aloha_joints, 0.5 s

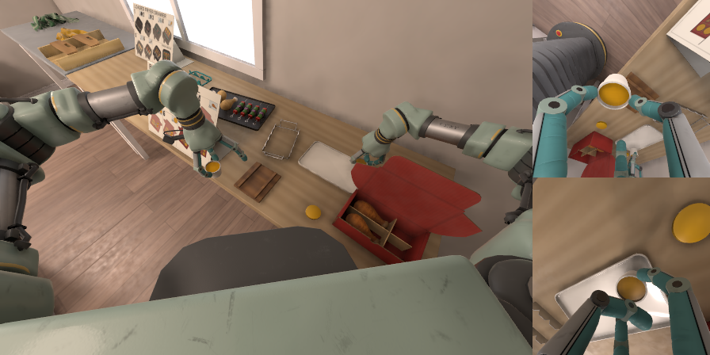R joints 74 65 -93 92 -129 74 27, 521 -453 63, 23 -6 -97, -94 25 -24, 49, tips 0 29 102, 29 17 148, -30 18 147. L joints 87 32 -87 106 -118 100 69, 469 89 189, -4 -17 -98, 89 44 -11, 83, tips 0 21 148, 41 -22 147, -70 -41 146. Torso joints 458. Base. Head -8 56. Camera 98 -11 631, 55 -7 -83, -13 -99 0
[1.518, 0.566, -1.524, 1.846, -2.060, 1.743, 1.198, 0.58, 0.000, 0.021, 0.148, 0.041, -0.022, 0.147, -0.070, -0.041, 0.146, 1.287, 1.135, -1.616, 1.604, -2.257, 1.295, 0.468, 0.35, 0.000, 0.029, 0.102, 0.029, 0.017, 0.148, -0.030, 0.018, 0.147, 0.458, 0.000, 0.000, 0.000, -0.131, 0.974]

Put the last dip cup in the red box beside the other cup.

[1.591, 0.519, -1.627, 1.748, -1.943, 1.752, 0.546, 0.48, 0.000, 0.016, 0.146, 0.035, -0.016, 0.146, -0.071, -0.041, 0.146, 1.533, 1.085, -1.643, 1.665, -2.283, 1.592, 0.562, 0.24, 0.000, 0.029, 0.102, 0.023, 0.016, 0.146, -0.024, 0.017, 0.146, 0.457, 0.000, 0.000, 0.000, -0.129, 0.973]
